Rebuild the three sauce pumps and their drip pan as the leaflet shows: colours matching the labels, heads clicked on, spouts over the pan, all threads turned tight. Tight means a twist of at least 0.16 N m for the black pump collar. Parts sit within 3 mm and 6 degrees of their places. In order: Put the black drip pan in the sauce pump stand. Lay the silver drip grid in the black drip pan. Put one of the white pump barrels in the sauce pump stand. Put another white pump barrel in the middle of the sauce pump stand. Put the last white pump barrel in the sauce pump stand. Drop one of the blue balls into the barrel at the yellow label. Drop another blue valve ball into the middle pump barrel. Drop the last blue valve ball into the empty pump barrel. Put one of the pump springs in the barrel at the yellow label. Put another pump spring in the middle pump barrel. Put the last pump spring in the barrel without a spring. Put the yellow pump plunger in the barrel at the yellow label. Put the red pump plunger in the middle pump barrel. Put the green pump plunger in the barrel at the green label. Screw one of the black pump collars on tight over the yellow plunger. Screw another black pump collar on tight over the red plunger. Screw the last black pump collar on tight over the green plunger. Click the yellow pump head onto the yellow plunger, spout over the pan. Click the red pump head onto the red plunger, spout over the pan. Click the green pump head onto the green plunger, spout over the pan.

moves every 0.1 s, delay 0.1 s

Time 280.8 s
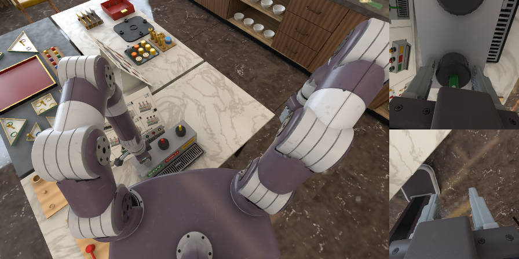C562 R602664348500600500599500515048e575553312 L446700317499600499557500418062e447574318

L500487499
L497479497501499500500
L493474494500496500500
L486479489500492500500
L478491482500487500500
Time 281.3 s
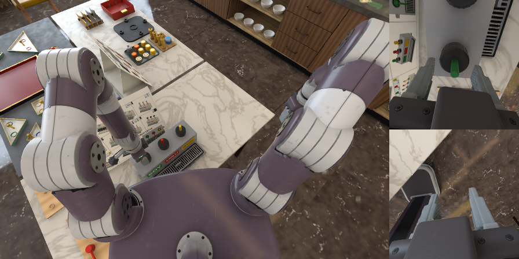C562 R602664348500600500599500515048e575553312 L443690315500600500562500422062e443563311

L474501477500482500500
L474508473499480500500
L472514464499475500500
L469520453500469500500
L470523446500466501500
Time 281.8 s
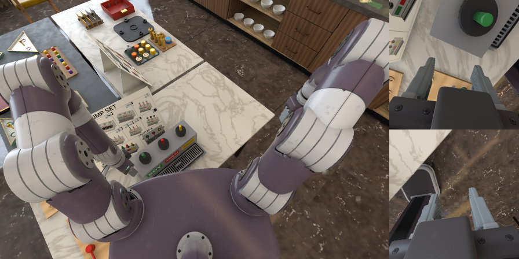C562 R602664348500600500599500515048e575553311 L429694300501600500587499450062e429567307

L473524441499464501500
L477524439499464501500
L480524438499464501500
L481524438499464501500
L482524439499464501500
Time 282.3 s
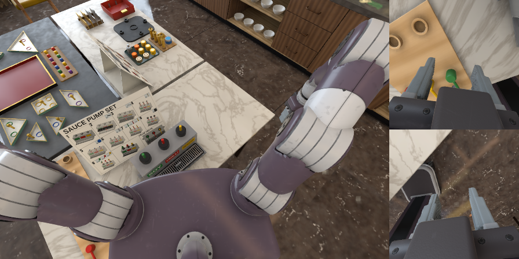C562 R602664348500600500599500515048e576553312 L416708268501600501599499515062e395584279

L483522442498466501500
L483520449498470501500
L485516461498477501500
L489510475498485500500
L495505488499491500500
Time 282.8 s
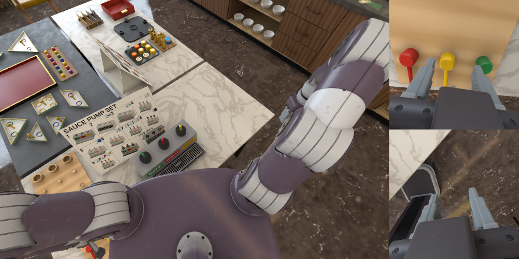C562 R602664349500600500599500515048e575553313 L407719241500600501577499564062e390594237

L498502495
hold
hold
hold
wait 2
L500500502
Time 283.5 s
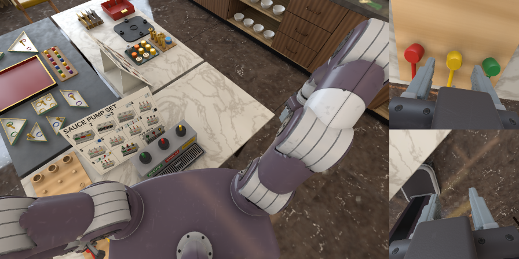C562 R602664348500600500599500515048e575553312 L406720239500600500574500568062e391595233

hold
hold
L500500500500500500484
L501504499
L501508498
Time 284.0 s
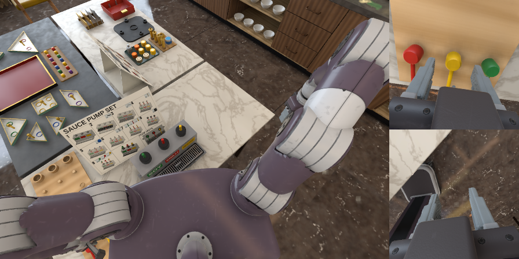C562 R602664348500600500599500515048e575553312 L406720239500600500574500568046e390596233

L500513498
L500517499
L500515500
L500510500
L500505500
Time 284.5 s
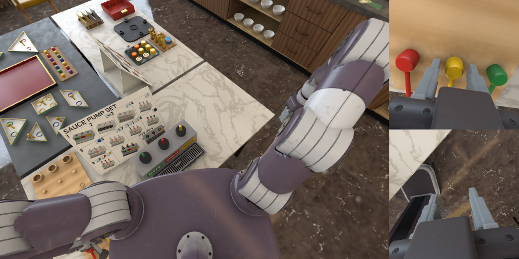C562 R602664349500600500599500515048e575553312 L406728239500600500574500568046e389604233

L501501500
hold
hold
L500500500500500500460
L500500500500500500460
L500499500500500500465
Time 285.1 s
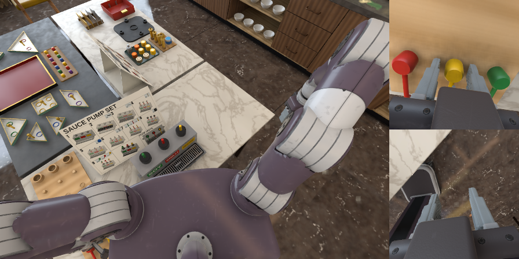C562 R602664348500600500599500515048e575553312 L406729239500600500574500568029e389605232

hold
L500498500
L500492501
L500485504
L498481516
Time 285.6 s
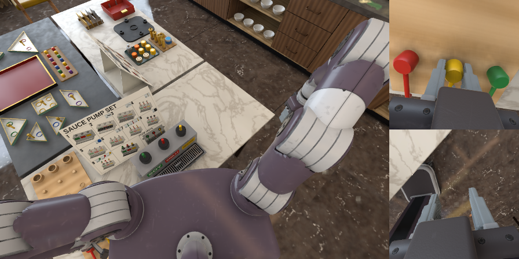C562 R602664349500600500599500515048e575553312 L406727239500600500574500568029e390603233

L496479531
L495475545
L495473555500500500500
L499472560
L505471560
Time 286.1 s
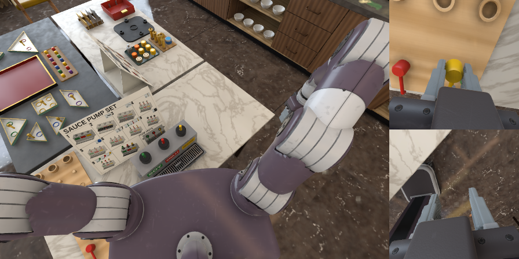C562 R602664349500600500599500515048e575553312 L404715258499600498573502568029e388590261

L512471559
L518472556
L525471553
L531471551
L536471548
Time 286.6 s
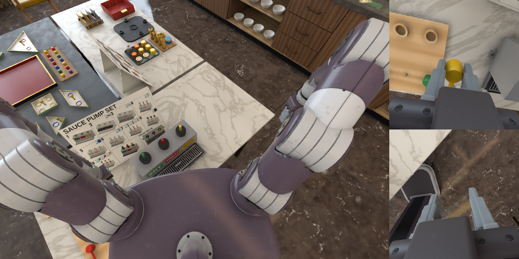C562 R602664348500600500599500515048e575553312 L413697294499600499573502568029e415569299

L538472543
Re500501500 L537476536500500499500e543477516
L534479529
L533482528
L535487529
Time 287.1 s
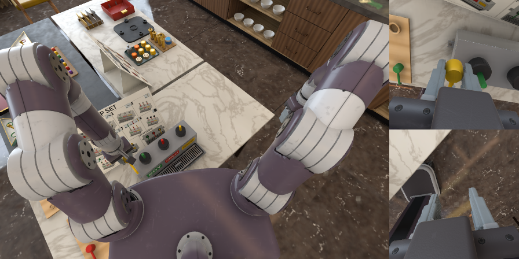C562 R602665348500600500599500515048e575554312 L434685315500600499573501568029e438557309

L538491529
L543494532
L551497535
L556499536
L556500537
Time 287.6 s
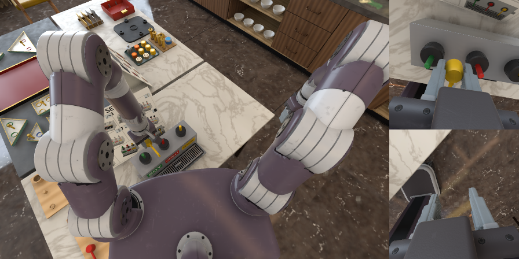C562 R602665348500600500599500515048e575554311 L455681331499600499573502568029e455557313

L553500537
L547500535501500499500
L537500528
L524500519
L512499510
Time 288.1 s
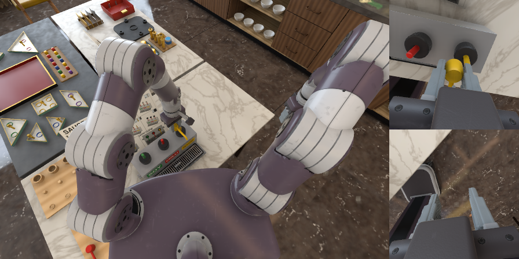C562 R601665348500600500599500515048e574554311 L482681349499600499573502568029e472564316

L504499503
hold
hold
hold
hold
hold
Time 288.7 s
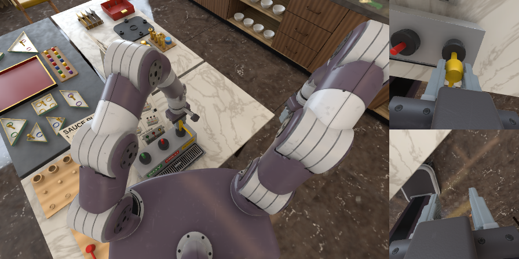C562 R601665348500600500599500515048e575554311 L486681352500600499573501568029e473565317

L499499498
hold
hold
hold
L499504499500501500500
L498509499
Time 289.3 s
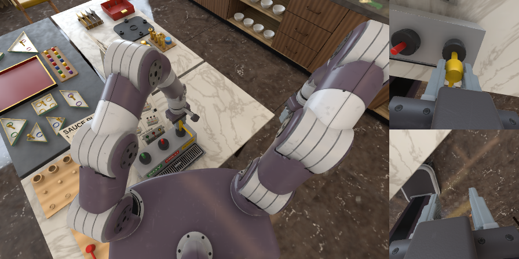C562 R601665348500600500599500515048e575554311 L485682352500600499574501567029e474566318

L498511499
L499511498
L500510498
L499511498
L499510498
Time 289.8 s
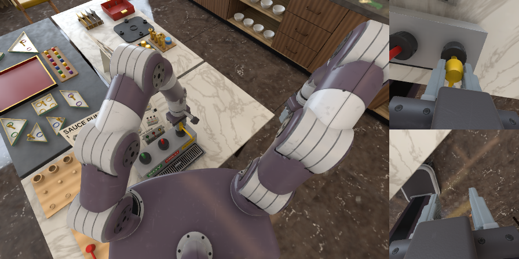C562 R601665348500600500599500515048e575554312 L485687353500600500574500567029e474570320

hold
L499503498
L499499498
hold
hold
L499499498
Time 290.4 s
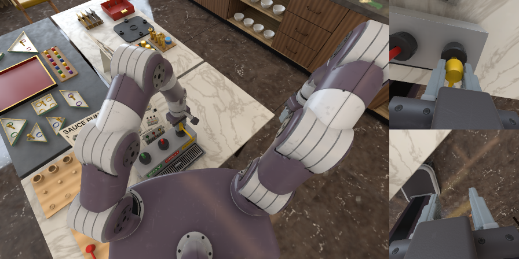C562 R601665348500600500599500515048e574554311 L485687352500600499574501567029e474569319

hold
hold
L499499499500501500517
hold
hold
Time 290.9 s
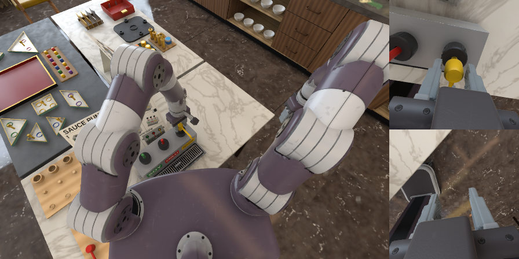C562 R601665348500600500599500515048e575554311 L485687352500600499574501567046e474569319

hold
L499498499
L499492499
L499484499
L496479496
L491479492
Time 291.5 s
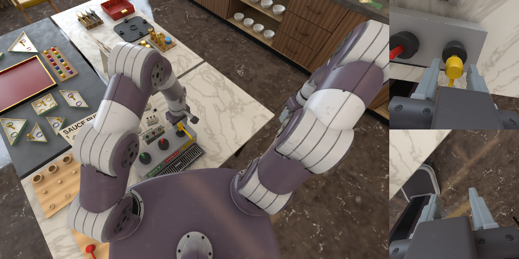C562 R601665348500600500599500515048e574554311 L485682352500600500575501567046e473565317

L482486485
L472495477
L460500469
L451501463
L447502461500500500500
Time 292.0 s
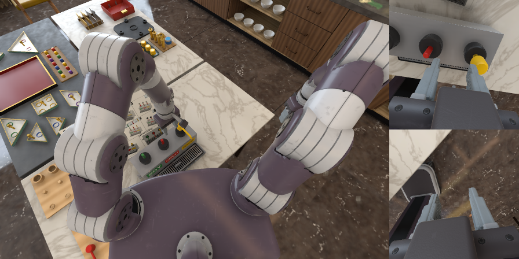C562 R601665348500600500599500515048e574554311 L470678340500600500575500567046e462556311

L444504460
L444505461
L444506461
L446508461499500500500
L447510461e449507489
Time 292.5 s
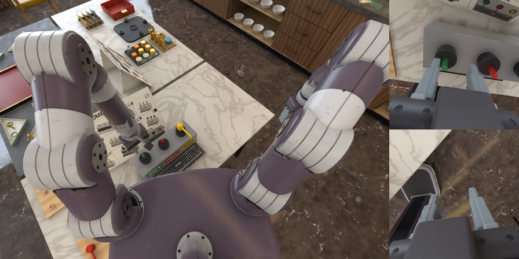C562 R602665348500600500599500515048e575554312 L440681319500600500575500567046e439556309

L448513463e446512484
L449517463
L453522458
L457523455
L459523453
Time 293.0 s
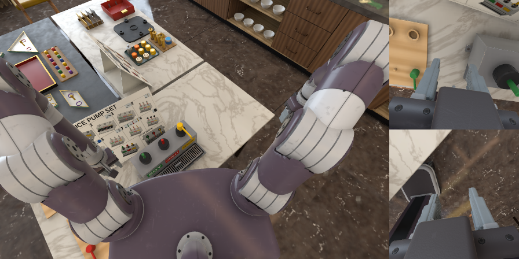C562 R602665348500600500599500515048e575554312 L412691296501600500575499566046e407566296

L463524450500499501500
L468524447
L472523443
L478523441499500502500
L484523440
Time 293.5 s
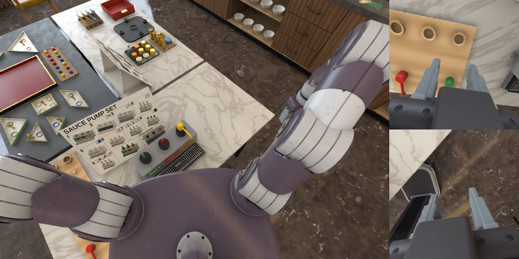C562 R602665348500600500599500515048e575554312 L395704267501600501574498567046e385579264

L490524439
L495523439
L500521443
L502519450
L502514464
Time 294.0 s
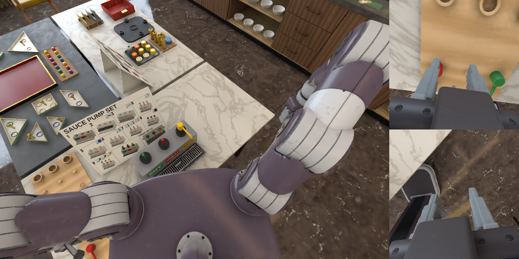C562 R602665349500600500599500515048e575554312 L392716237500600501574499567046e385589235

L501508478
L500503490
hold
hold
hold
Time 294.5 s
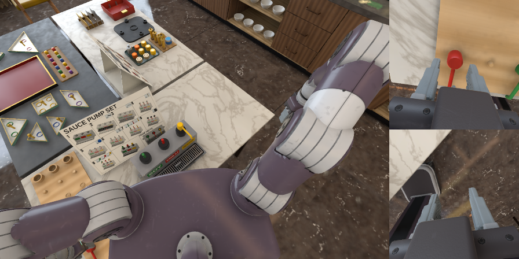C562 R602665348500600500599500515048e575554312 L392720226500600500574500567046e388593224

hold
hold
L500500500
hold
L501500501
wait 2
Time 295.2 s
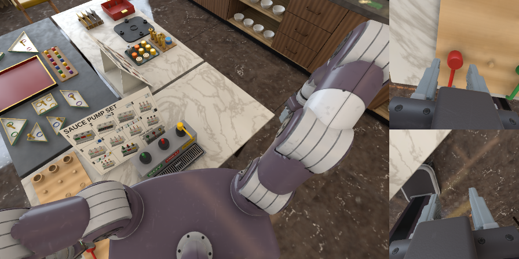C562 R602665349500600500599500515048e575554312 L392720226500600500574500567046e388594225

hold
L500504500
L500509500
L500514500
L501517500
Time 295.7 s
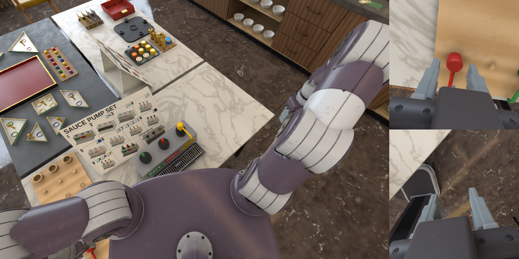C562 R602665349500600500599500515048e575554312 L392723226500600500574500567046e387596224

L501515501
L500510501
L500504500
hold
hold
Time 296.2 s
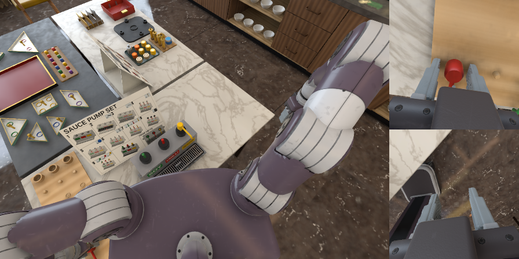C562 R602665349500600500599500515048e575554312 L392729226500600500574500567046e386603224

L500500500501500500460
L500500500501500500460
L500499500500500500471
hold
L500498500
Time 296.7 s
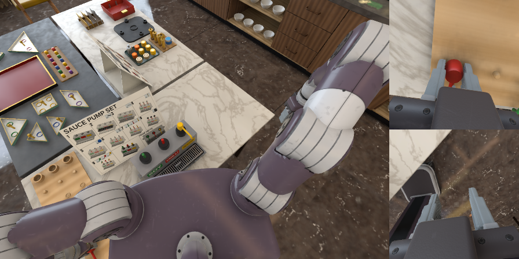C562 R602665349500600500599500515048e575554312 L392729226500600500574500567029e386603224

L501492501
L501486504
L503483514
L506483526
L510481541
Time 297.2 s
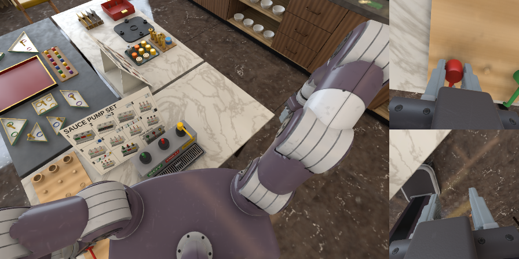C562 R602665349500600500599500515048e575554312 L393723231500600500574500567029e386598227

L512479553
L514477558
L515477560501501500500
L516477560
L517476559
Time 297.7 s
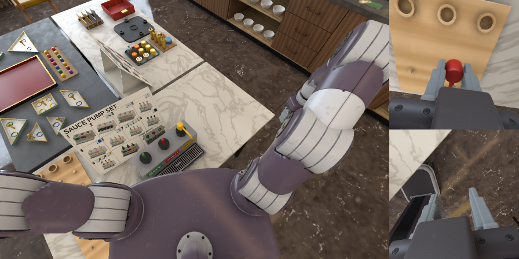C562 R602665348500600500599500515048e575554312 L401710264499600498575502567029e385585268

L520476558
L521477557
L523477556
L527477554501500499500
L531477552
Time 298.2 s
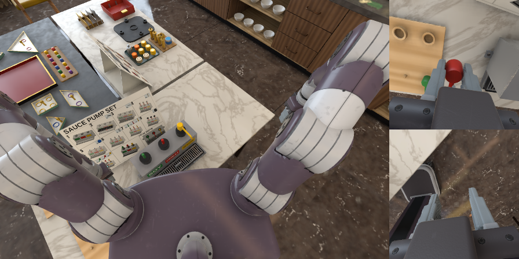C562 R602665348500600500599500515048e575554311 L413697296499600499575502567029e409570302

L534477550
L537477546
L539478542
L537483533
L535488526500500500500
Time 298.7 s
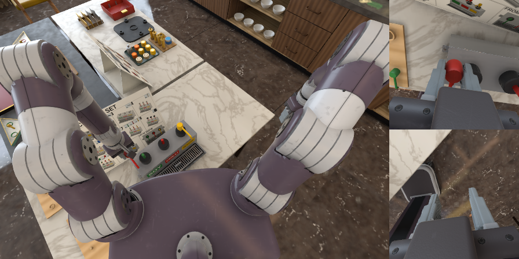C562 R602665348500600500599500515048e575554311 L432686319500600500575500567029e433560310

L542490527
L551491526
L554494521
L549496516
L536497510
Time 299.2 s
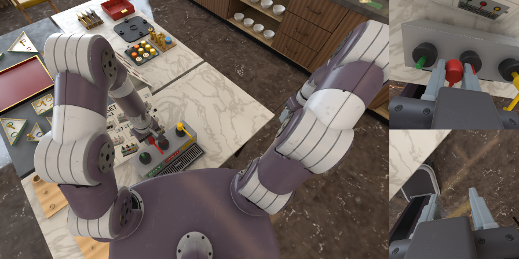C562 R602665348500600500599500515048e574554311 L460681333499600500574501567029e458558312

L521499505
L509500502
hold
hold
hold
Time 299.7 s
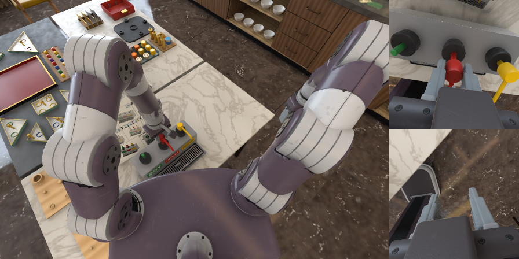C562 R602665348500600500599500515048e575554311 L466681335500600500574500567029e462558312

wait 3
L499499498
hold
L499499499
hold
hold
L498503499500501500500
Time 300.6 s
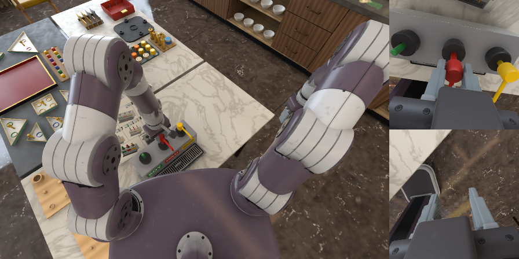C562 R602665348500600500599500515048e575554311 L466681335500600500575500567029e462558312

L498507498
L499509499
L499509499
L499508499
L499508499
